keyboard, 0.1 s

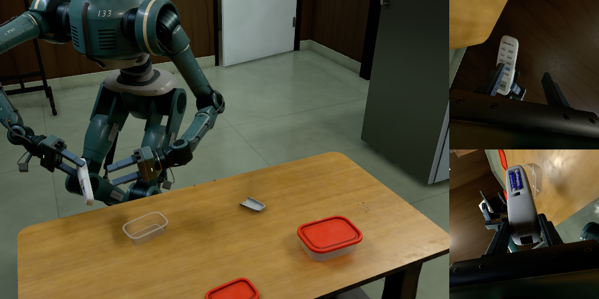R -453 708 1133, 86 42 -28, -35 90 28, 49. L -332 695 1076, -92 15 -37, 3 -90 -43, 66. Base. Camera 1385, -1 50 87, 100 2 0

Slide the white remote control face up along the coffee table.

R> d8 r10 s2 i2 e1 l5 x10 L> a1
